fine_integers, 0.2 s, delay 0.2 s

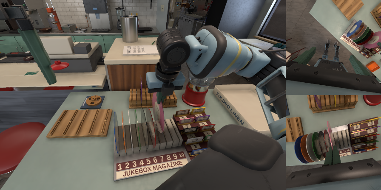R 408 -285 258, 19 -8 -98, -38 -92 0, 1. L 362 48 466, 0 0 -100, 0 -100 0, 110. Base. Head -32 38. Camera 149 -46 554, 67 -42 -62, -53 -85 0
40835,-28503,25768,30218,-6019,3157,69,36186,4831,46555,31414,3,34,11000,0,0,0,-5596,6675

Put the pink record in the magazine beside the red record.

39087,-27546,24379,30295,-5899,3038,0,36211,4826,46551,31417,2,42,11000,0,-4,0,-5591,6672
